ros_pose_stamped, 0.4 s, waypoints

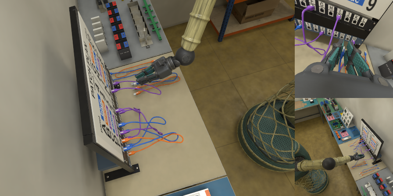R 870 -472 983, 92 -18 -35, -19 -98 0, 13. Base. Camera 981 40 1757, -11 -46 -88, -89 43 -12
pose: {position: {x: 0.8703, y: -0.4717, z: 0.9829}, orientation: {x: 0.816, y: -0.079, z: 0.569, w: 0.056}}
gripper: {position: 0.0125}
base: {forward: 0.0000, left: 0.0000, turn_left: 0.000}

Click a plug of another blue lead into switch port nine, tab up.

pose: {position: {x: 0.9359, y: -0.4512, z: 0.9582}, orientation: {x: 0.816, y: -0.079, z: 0.569, w: 0.056}}
gripper: {position: 0.0000}
base: {forward: 0.0001, left: 0.0000, turn_left: 0.001}
